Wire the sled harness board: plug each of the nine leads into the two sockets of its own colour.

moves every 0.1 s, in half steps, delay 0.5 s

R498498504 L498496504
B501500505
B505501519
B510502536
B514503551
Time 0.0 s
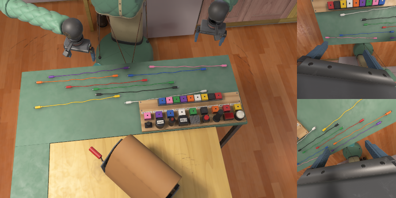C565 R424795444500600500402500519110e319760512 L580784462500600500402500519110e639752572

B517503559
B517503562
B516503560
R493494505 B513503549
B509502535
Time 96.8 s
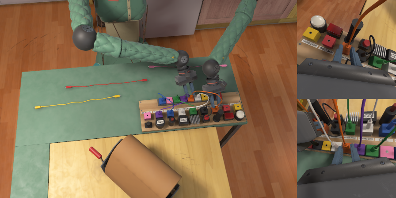C565 R566849421531570435409501459023e430767458 L600849405522570432405499468023e647783551

R439464528506492513500e458474502 L449448567513512491500
R424472524510488518500e447478500 L443460561518518487500
R411484523513486523500e437482500 L437474553523520487500
R395494517515484526500e427486500 L430488543527524483500
R381502514518482529500e418490501 L429500537531526481500
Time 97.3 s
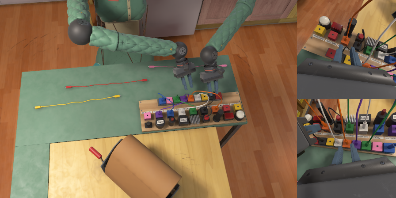C565 R562839428530571436410500457023e425759460 L594836418521571433405501470023e650781561

R370508512518480534500e416496502 L426510530534530479500
R365514513518478534500e415500503 L425518525534530479500
R364516511520478532500e417504504 L425520522534530479500
R363516510521478534500e421506506 L427522521533530477500
R362516508519478535500e424508509 L429522520533532477500
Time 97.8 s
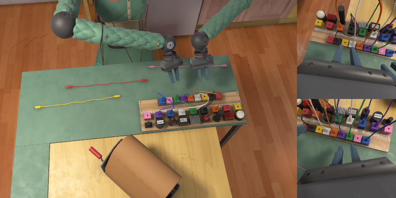C565 R541834434524581447416489447023e407750461 L579827433520580443402515488023e649775561

R360514509519478535500e428508511 L429522520536532478500
R360512509519478535500e431506513 L429520520536530478500
R360512509519478535500e437506514 L429520520534530479500
R360514509519478535500e438508516 L430520522534530479500
R359512507519478535500e439508518 L430520522534532479500
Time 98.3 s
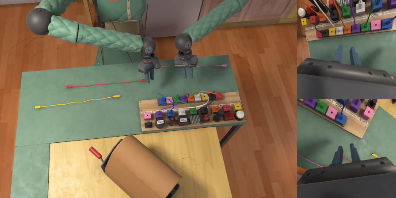C565 R506837437507593465434478429023e382747463 L560833440524590463408533522023e639763544

R358512506519478535500e442508518 L429520520534532479500
R361512506519478535500e446508518 L430518519534530479500
R362514508518478536500e451508517 L432518518533530477500
R359514507518478536500e450508520 L430518519533530477500
R363514505518478534500e453508520 L430516519532530480500
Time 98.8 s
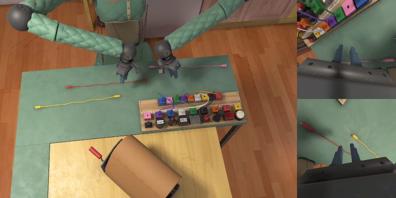C565 R469841439483596480458475413023e361747469 L541839445535592484428538558023e622754523

R365514506518480534500e456508521 L434516517532530480500
R379512504517482532500e465508517 L440516515528528481500
R395512502515482529500e472510512 L449514514525524483500
R410510504513484525500e475510510 L456512511523520487500
R427506504509488520500e483508507 L465508509519516489500
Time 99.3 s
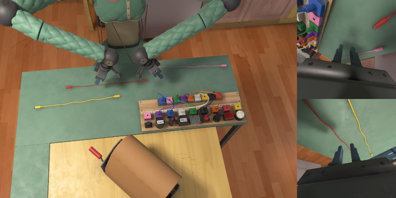C565 R433845440456589490484482403023e344747476 L523845449552586500456527586023e599749502

R448504502506492515500e490506502 L476504507513512491500
R463502503504494512500e496506498 L485502506508508494500
R478500503503496508500e499508496 L492502506505504497500
R490498502e504506495 L496500505503502498500
Re505506494
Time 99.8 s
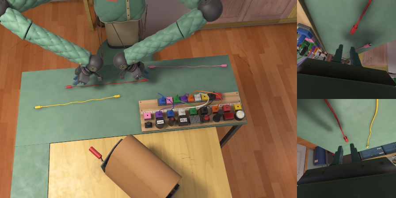C565 R402850441436577494505496400023e332748483 L507849453566575507481508598023e577750487

L501498502
hold
L501498502
hold
hold
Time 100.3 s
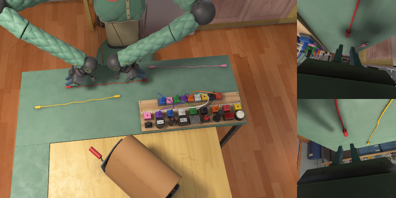C565 R392851441430571493510500400023e329748485 L503851454571570508488500599023e569751483

L502498503
R504498502 L504498502
L504498502
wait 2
R502508499500498500500 L502510499
R503522498 L502524496501502502500
R504540495500498500500 L502540496e490530482
